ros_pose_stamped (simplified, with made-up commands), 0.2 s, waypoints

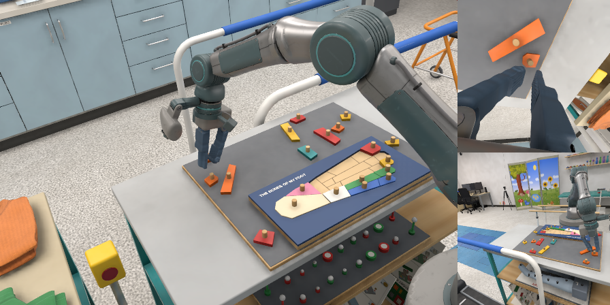R 675 244 868, -2 24 -97, -9 97 24, 17. Base. Camera -133 571 1508, 73 -36 -58, -51 -85 -11
pose: {position: {x: 0.6751, y: 0.2438, z: 0.8683}, orientation: {x: 0.048, y: -0.992, z: -0.120, w: 0.005}}
gripper: {position: 0.0174}
base: {forward: 0.0000, left: 0.0000, turn_left: 0.000}

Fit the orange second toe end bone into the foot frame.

pose: {position: {x: 0.6652, y: 0.2425, z: 0.8547}, orientation: {x: 0.051, y: -0.992, z: -0.116, w: 0.006}}
base: {forward: 0.0005, left: 0.0007, turn_left: 0.000}
